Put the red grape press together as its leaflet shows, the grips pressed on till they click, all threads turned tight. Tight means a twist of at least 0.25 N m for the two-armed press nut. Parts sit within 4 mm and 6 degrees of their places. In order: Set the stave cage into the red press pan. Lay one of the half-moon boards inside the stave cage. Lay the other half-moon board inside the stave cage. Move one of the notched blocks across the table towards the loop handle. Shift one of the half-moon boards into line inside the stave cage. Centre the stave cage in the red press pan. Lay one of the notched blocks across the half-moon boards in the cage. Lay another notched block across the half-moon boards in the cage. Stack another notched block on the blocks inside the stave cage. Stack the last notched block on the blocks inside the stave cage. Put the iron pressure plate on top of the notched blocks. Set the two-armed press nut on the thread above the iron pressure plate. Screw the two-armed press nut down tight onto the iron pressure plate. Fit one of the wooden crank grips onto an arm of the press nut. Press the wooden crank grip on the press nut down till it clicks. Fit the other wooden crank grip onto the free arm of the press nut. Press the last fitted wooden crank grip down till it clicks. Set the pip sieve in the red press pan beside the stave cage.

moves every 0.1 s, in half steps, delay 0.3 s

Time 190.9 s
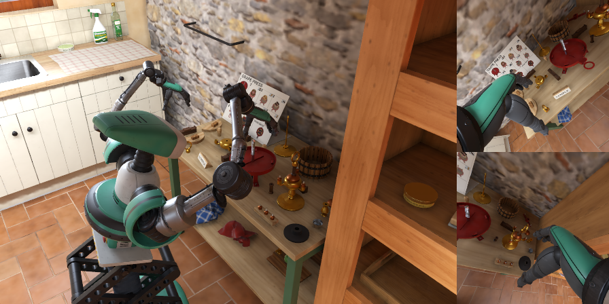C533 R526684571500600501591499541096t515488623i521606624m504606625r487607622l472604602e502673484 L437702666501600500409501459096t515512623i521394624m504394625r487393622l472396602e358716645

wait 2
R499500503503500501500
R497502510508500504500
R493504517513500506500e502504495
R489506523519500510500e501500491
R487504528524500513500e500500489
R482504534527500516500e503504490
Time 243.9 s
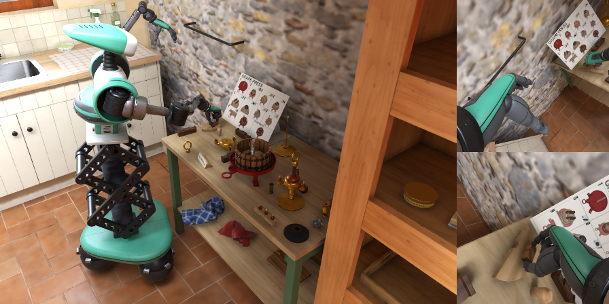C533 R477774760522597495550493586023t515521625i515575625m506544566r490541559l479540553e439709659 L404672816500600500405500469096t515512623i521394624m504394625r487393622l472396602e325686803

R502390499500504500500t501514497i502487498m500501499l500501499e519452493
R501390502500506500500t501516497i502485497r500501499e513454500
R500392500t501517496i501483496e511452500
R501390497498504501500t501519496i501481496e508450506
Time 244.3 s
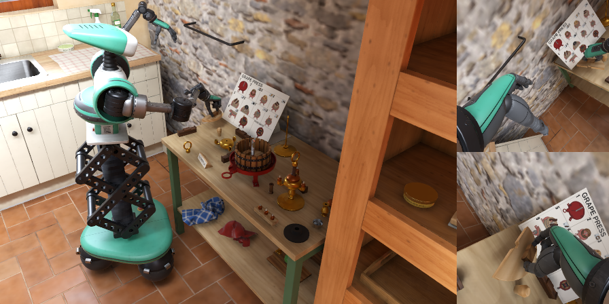C533 R477752760522597495551492586023t515522624i515575625m506545563r490542557l478541552e444698656 L404672816500600500405500469096t515512623i521394624m504394625r487393622l472396602e325686804

R504390494498506501500i502481496e505452502
R509396482500506500500t502519495e508452493
R518402466500506500500e513454476
R528414446500506500500e517464458
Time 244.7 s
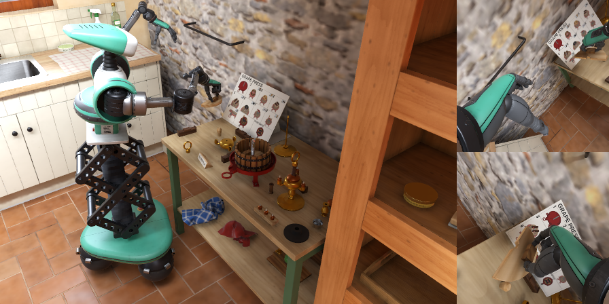C533 R477732760522597494554492584023t515522624i515575625m506545563r490543556l478542551e446691657 L404672816500600500405500469096t515512623i521394624m504394625r487393622l472396602e325686804

R534430429501506502500e519474445
R540446416e518486432
R544462408500504500500e516492424
R545478406500506500500e513498421
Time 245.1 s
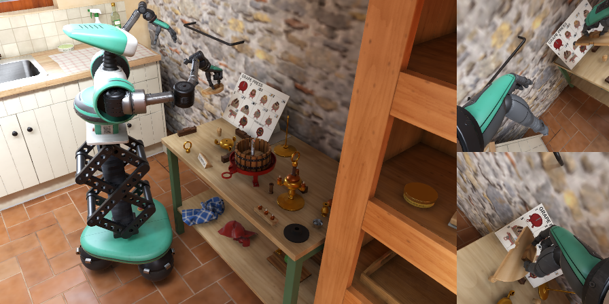C533 R480711753522597494558492581023t515522624i516575625m506545563r490543556l478542551e449681652 L404672816500600500405500469096t515512623i521394624m504394625r487393622l472396602e325686804

R547486405500506500500e508500421
R546494403498506501500
R546496403499506503500
R546498403501506502500
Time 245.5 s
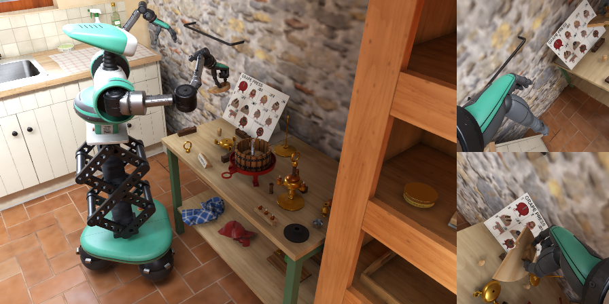C533 R491702731521597494561492579023t515522624i516575625m506545563r490543556l478542551e453680631 L404672816500600500405500469096t515512623i521394624m504394625r487393622l472396602e325686804

R546498401500504500500
R546500401500504500500e486504429
R546500403500506500500e482502432
R546498403500506500500e483498440
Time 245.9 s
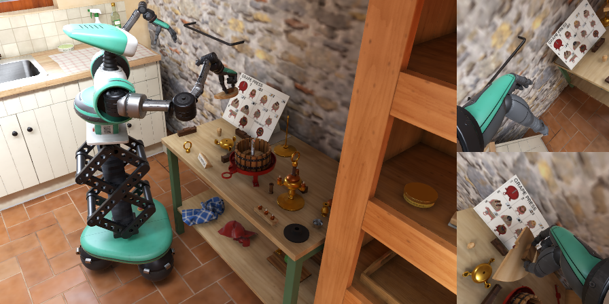C533 R500702713521598493564492576023t515522624i516575625m506545563r490543556l478542551e452681619 L404672816500600500405500469096t515512623i521394624m504394625r487393622l472396602e325686804

R545500404499506503500
R546498403500506500500
R546498403500506500500
R546500403500506500500
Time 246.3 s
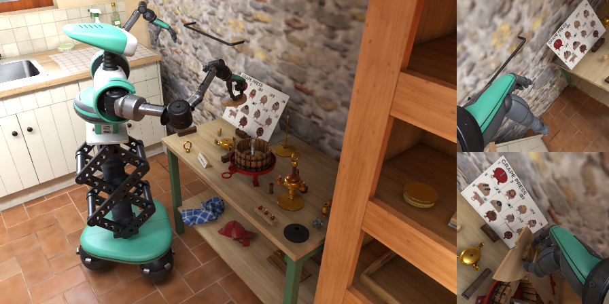C533 R510702691520598493567492574023t515522624i516575625m506545563r490543556l478542551e449682604 L404672816500600500405500469096t515512623i521394624m504394625r487393622l472396602e325686803

R546500403500506500500
R546504403
R545512404500504500500e480498469
R543524406500506500500e482500472
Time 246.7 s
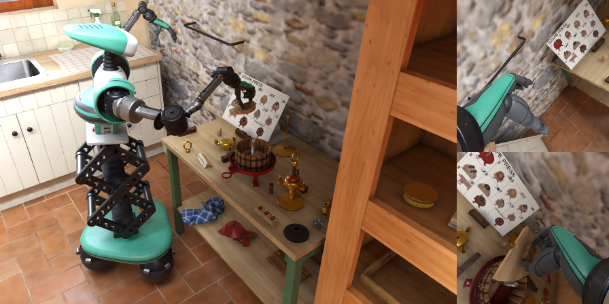C533 R521702668520598492570492571023t515522624i516575625m506545563r490543556l478542551e443683592 L404672816500600500405500469096t515512623i521394624m504394625r487393622l472396602e325686804

R541538411500506500500e483508476
R535562426500506500500
R527580444
R515594465500504500500
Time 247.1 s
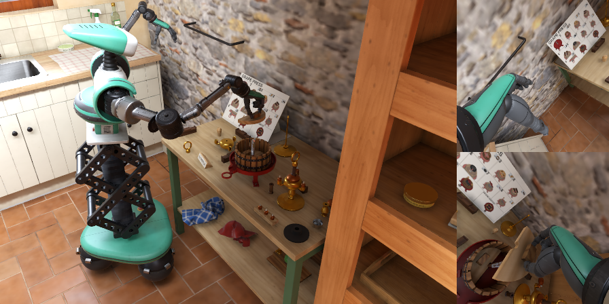C533 R530705650519598491572492568023t515522624i516575625m506545563r490543556l478542551e440683587 L404672816500600500405500469096t515512623i521394624m504394625r487393622l472396602e325686804

R507598483
R500588494
R497568499
R498538501
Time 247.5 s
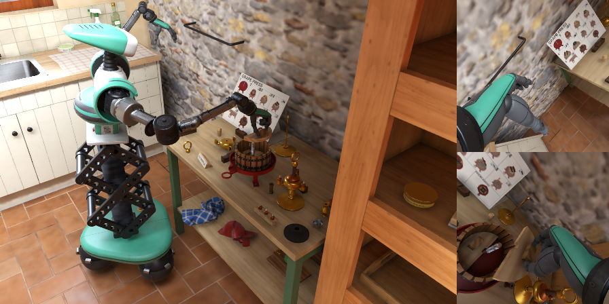C533 R536721637519598491575492566023t515522624i516575625m506545563r490543556l478542551e437688584 L405672816500600500405500469096t515512623i521394624m504394625r487393622l472396602e325686804

hold
hold
hold
hold
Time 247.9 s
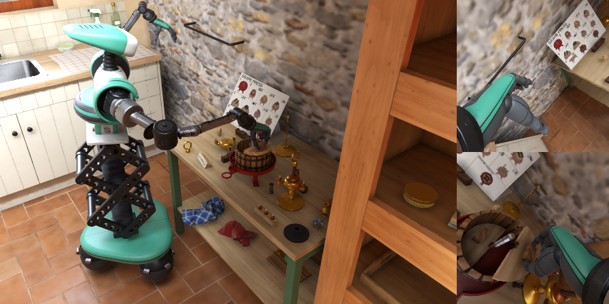C533 R536736636519598491575492566023t515522624i516575625m506545563r490543556l478542551e436693584 L404672816500600500405500469096t515512623i521394624m504394625r487393622l472396602e325686804

R500498500
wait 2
R490498519501502502500
R482498534502504506500
R486500526
R493502511e503494501
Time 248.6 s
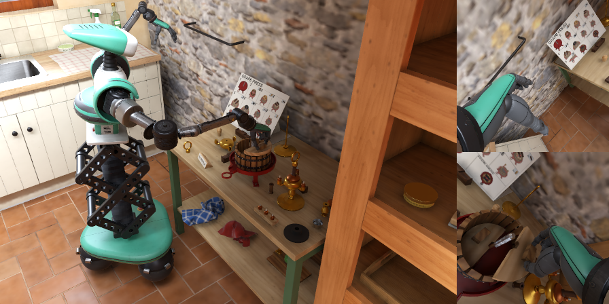C533 R536736636519598491575492566023t515522624i516575625m506545563r490543556l478542551e436693584 L404672816500600500405500469096t515512623i521394624m504394625r487393622l472396602e325686804

R498506501
R499508498
R500518500
R500528500
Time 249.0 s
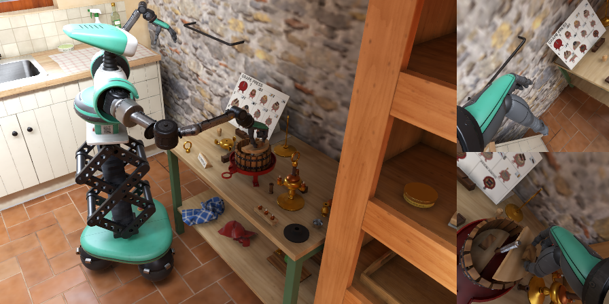C533 R534737641516598491576493564023t515522624i516575625m506545563r490543556l478542551e437693584 L404672816500600500405500469096t515512623i521394624m504394625r487393622l472396602e325686804

R499542498
R499550498
R500556500
R500554500
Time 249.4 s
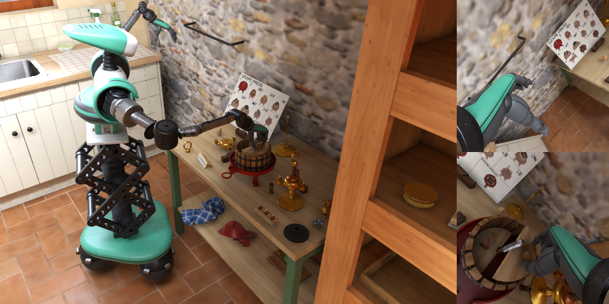C533 R534741641516598491576493564023t515522624i516575625m506545563r490543556l478542551e437694585 L404672816500600500405500469096t515512623i521394624m504394625r487393622l472396602e325686804

R499546498
R498536501
R498526501
R500516500
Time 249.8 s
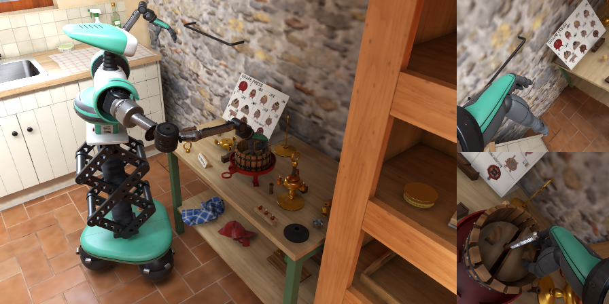C533 R534752641516598491576493564023t515522624i516575625m506545563r490543556l478542551e437698586 L404672816500600500405500469096t515512623i521394624m504394625r487393622l472396602e325686804

R498508501t503519496
hold
hold
Rt503514497i501486497
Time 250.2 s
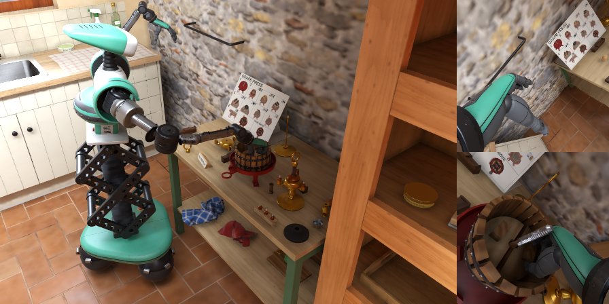C533 R534758641516598491577493564023t514522624i515575625m506545563r490543556l478542551e437700587 L404672816500600500405500469096t515512623i521394624m504394625r487393622l472396602e325686804

Rt501505499i500495499
Rt500499500i500501500
Rt500499500i501501500
Rt500498500i501502500
Rt500498500i500502500
Rt500498500i500502500
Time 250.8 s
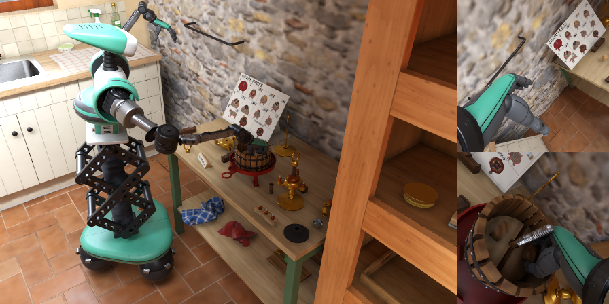C533 R534758641517598491576493564025t514521624i515576625m506545563r490543556l478542551e437700587 L404672816500600500405500469096t515512623i521394624m504394625r487393622l472396602e325686804

Ri500501500
R500500500i500499500
R500484500
R500460500
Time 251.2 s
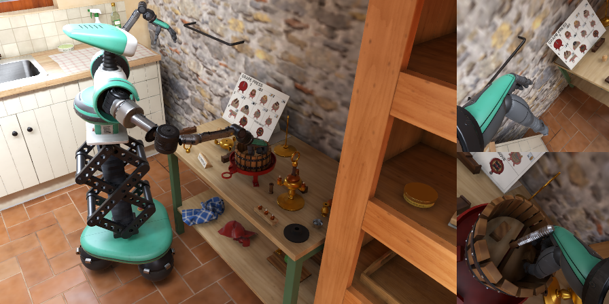C533 R534758641517598491576493564028t514518624i515578625m506545563r490543556l478542551e436700587 L404672816500600500405500469096t515512623i521394624m504394625r487393622l472396602e325686804

R500428500t501498500m500499503r500499502l500499501
R498408501m500499506r500500504l501497503e502464489
R494398508r500499503l501498505
R489402517502502499500t501502500i500498500m500499509r500498508l501499507
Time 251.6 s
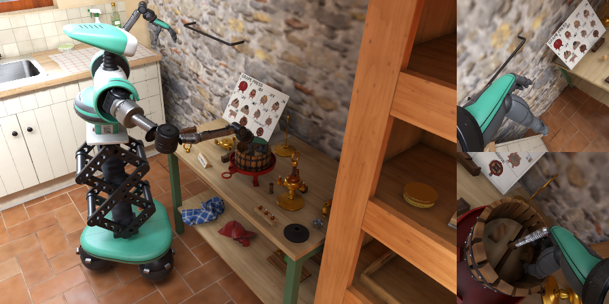C533 R534755641516598491576493564029t514518624i515577625m506545563r490543556l478542551e436699586 L405672816500600500405500469096t515512623i521394624m504394625r487393622l472396602e325686804

R475422543504504501500t501505500i500496500m500499506
R460448567506506500500t500502500i500498500
R450482581506508500500t500506499i500494499r500500501
R448506586506508500500t500499500i500501500
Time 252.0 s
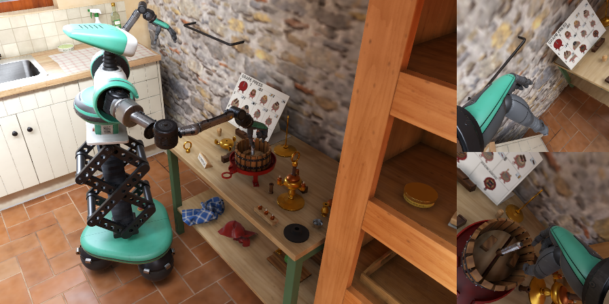C533 R533734643517598492577492564029t515516624i515577625m506544570r490541561l479539556e437692584 L404672816500600500405500469096t515512623i521394624m504394625r487393622l472396602e325686804

R450524588506506500500
R453530589506506498500e512514523
R457534589506506498500e518516532
R462534592508506497500e521522541
